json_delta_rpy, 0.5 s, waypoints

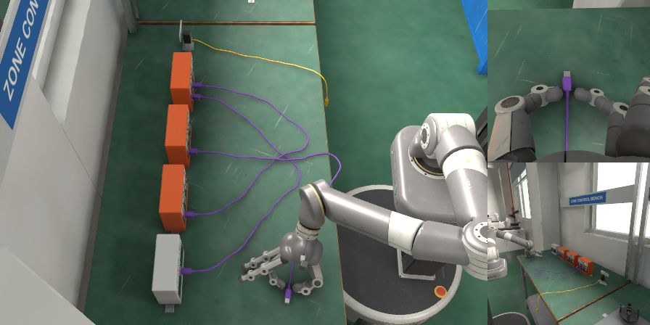R 452 378 859, 18 61 -77, 98 -16 10, 19, tips 0 -23 158, 30 125 157, 0 20 160, -30 125 157. Camera 547 765 2192, 4 -50 -87, -100 -8 1

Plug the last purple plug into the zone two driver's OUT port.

{"arm": {"position": {"x": 0.1, "y": -0.1, "z": 0.1}, "grip": 0.03, "thumb": {"thumb_x": 0.0, "thumb_y": 5.9, "thumb_z": 0.0}, "index": {"index_x": 0.0, "index_y": 0.6, "index_z": -0.5}, "middle": {"middle_x": 0.0, "middle_y": -8.3, "middle_z": -0.2}, "ring": {"ring_x": 0.0, "ring_y": 0.5, "ring_z": -0.8}}}
